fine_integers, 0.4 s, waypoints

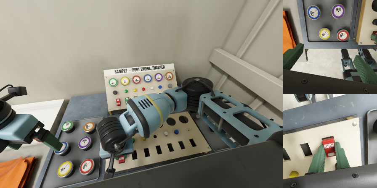R 270 39 935, 0 0 -100, 1 100 0, 22. L 286 250 1120, -1 0 -100, -24 -97 1, 110. Base. Head -11 44. Camera 115 -16 1431, 71 -14 -69, -20 -98 0
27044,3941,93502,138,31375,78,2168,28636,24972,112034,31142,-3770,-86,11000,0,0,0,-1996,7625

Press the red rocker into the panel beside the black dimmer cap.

27046,3945,93502,137,31381,49,3268,28626,24971,112001,31140,-3768,-99,11000,8,0,0,-1997,7612
